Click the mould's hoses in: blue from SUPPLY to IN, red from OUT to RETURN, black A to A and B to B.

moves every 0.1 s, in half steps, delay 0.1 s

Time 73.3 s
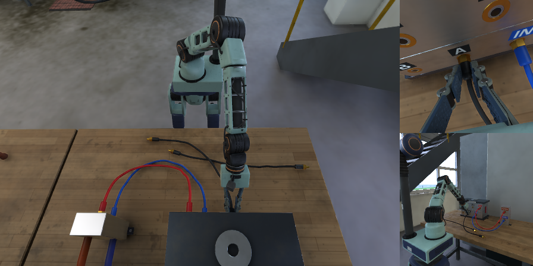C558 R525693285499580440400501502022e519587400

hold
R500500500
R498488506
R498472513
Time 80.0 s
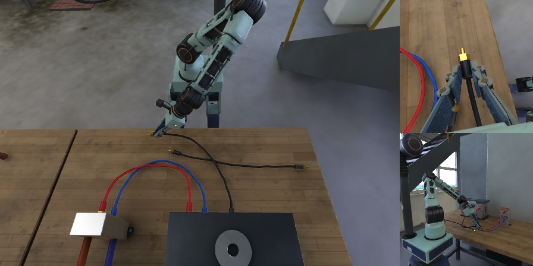C558 R450683368439579493488500599019e538578430

R575432458501464503500
R580440454502464501500
R585448453500464500500
R588454452500462500500
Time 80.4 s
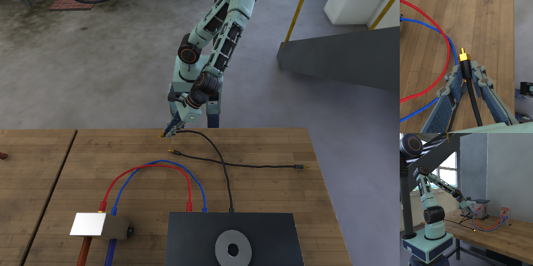C558 R467670358443579477462500593019e536572446

R589458451500462500500
R590462449500464500500
R592466450500464500500
R595470450500462500500
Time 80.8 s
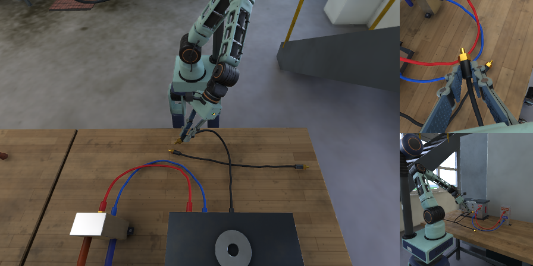C558 R487661348451578462438499578019e533568453

R592472450498462499500
R594474447498462499500
R591476447501464498500
R591478447501464498500
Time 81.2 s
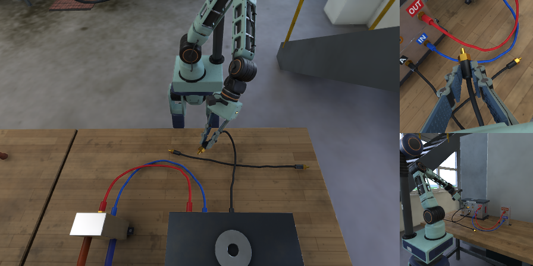C558 R505656338462578451421500561019e530566453

R591482445501462498500
R590486442498462499500
R588492438498464499500
R587502432499462497500
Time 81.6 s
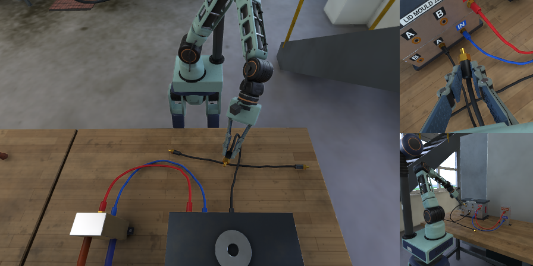C558 R528652323479579442406499533019e528566445

R569522430501464498500
R545546427501464498500
R525562428499468497500
R508566433499476497500
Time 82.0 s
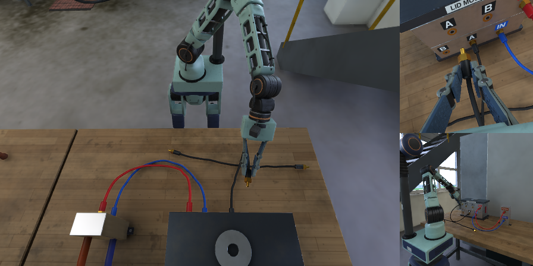C558 R539660307494579439400499508019e526571429

R499556442498484499500
R497542453
R498526466
R498512477
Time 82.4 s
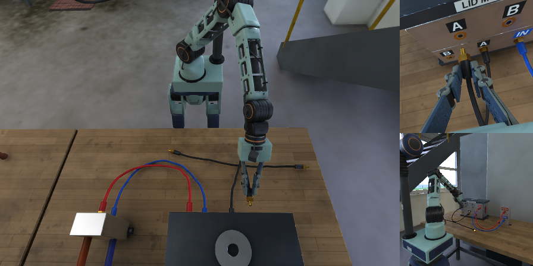C558 R539669297499579438400499501019e525575419

R498502489
hold
R500500500
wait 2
R498500496
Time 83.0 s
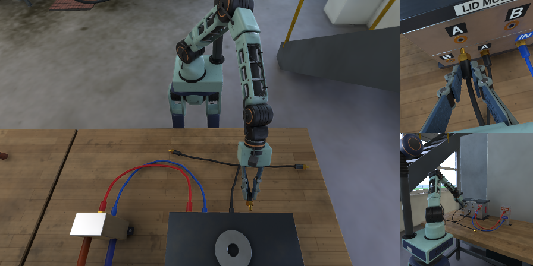C558 R539669295499579438400500501019e525577416

R498498492501498498500
R499498487
R496498483500498500500
R498500484
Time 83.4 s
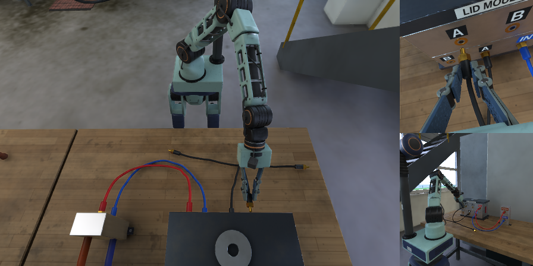C558 R538669293500579438400500500019e524578414

R499500483
R500500481
R501500477497500501500
R500496474496500499500
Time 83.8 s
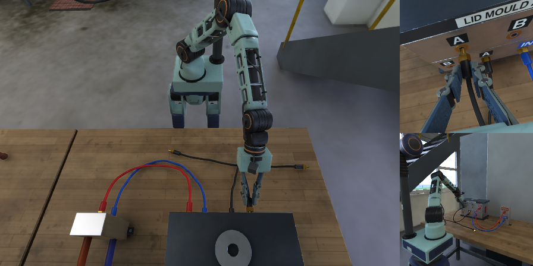C558 R538669289500579438400500500019e524580411

R499494468496500499500
R499494461493498500500
R497494460491496499500
R499494457489500498500
